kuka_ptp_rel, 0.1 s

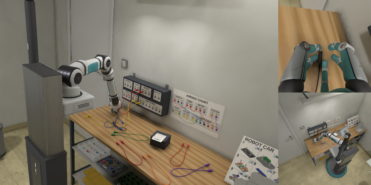R joints -23 80 74 -41 -22 132, 717 344 806, 52 49 -70, 49 -84 -22, 43, tips 0 -29 147, 28 -9 147, 17 24 147, -17 24 146, -28 -9 147. Torso joints 837. Base. Camera -544 -1134 1688, 68 65 -34, 71 -70 9

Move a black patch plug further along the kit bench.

PTP_REL {A1 -0.05, A2 1.13, A3 -1.37, A4 -0.33, A5 0.19, A6 0.41}
